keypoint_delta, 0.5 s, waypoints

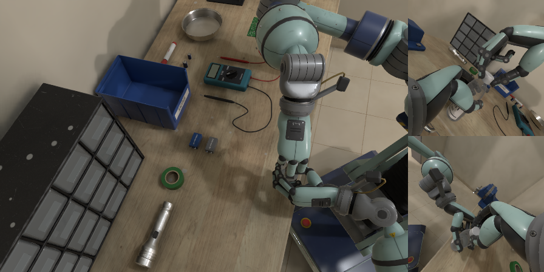R 129 630 270, 0 100 1, -17 1 -99, 16, tips 15 32 124, 24 61 124, 5 63 125, -10 43 56. L 121 693 286, -40 31 86, 91 0 42, 18, tips 16 -30 124, 24 -62 124, 7 -63 124, -10 -43 56. Camera 771, -10 87 48, 99 12 0

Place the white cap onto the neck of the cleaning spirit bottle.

R499503501510501477490500517t503528489i497485494m500486494r500500500 L500503501486502494513502506t500482495i499506498m499513493r500501500
